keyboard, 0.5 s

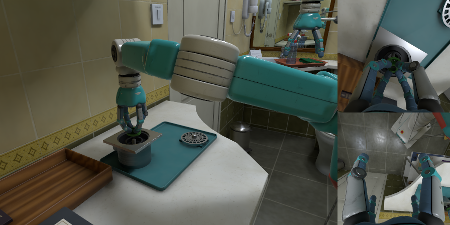R 471 112 849, 0 100 0, -94 0 -33, 126, tips 0 -73 123, 72 0 123, 0 72 123, -72 0 123. L -109 286 618, -1 100 0, 77 0 64, 15, tips 0 14 123, 15 0 123, 0 -14 123, -12 0 123. Base. Camera 400, -1 36 93, 100 2 0

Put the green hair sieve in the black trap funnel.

L> a3 f4 s1 x14
